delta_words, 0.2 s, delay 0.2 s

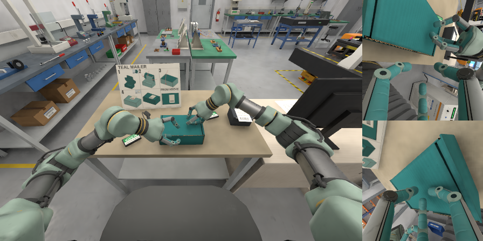R 48 472 467, -57 81 14, 33 38 -86, 22, tips 0 -19 147, 15 13 147, -16 10 147. L -29 424 336, 68 66 32, 34 -67 66, 54, tips 0 35 146, 30 -18 147, -30 -17 146. Base. Head 0 45. Camera 580, 0 71 70, 100 0 0

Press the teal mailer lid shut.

R down 4 tipaway 0 open 3t500500500i505500501m500500500 L left 19 up 12 away 81 tipaway 8 cw 18 tipleft 10 open 1t500500500i500500500m500499500 B500500500 E500500
